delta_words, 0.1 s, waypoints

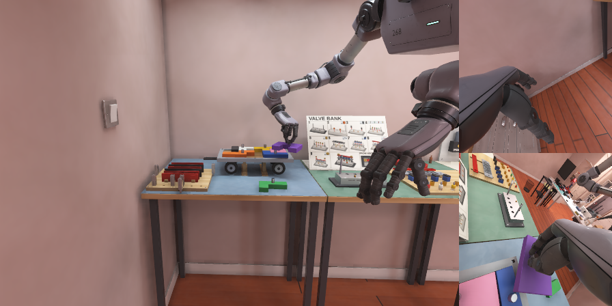R 278 253 1237, -1 100 -2, 67 -1 -74, 5, tips 15 36 124, 21 55 125, 5 56 125, -12 43 56, -28 40 51. L 305 193 466, 3 100 -9, 99 -2 12, 96, tips 15 12 123, 26 -105 124, 5 -106 125, -16 -106 122, -40 -102 103. Base. Camera 415, 0 24 97, 100 0 0

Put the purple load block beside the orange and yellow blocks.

R left 28 up 3 away 18 tipnear 1 cw 13 tipleft 1 close 5t502519492i499491496m500487493r500499500l500500500 L left 1 B501500500
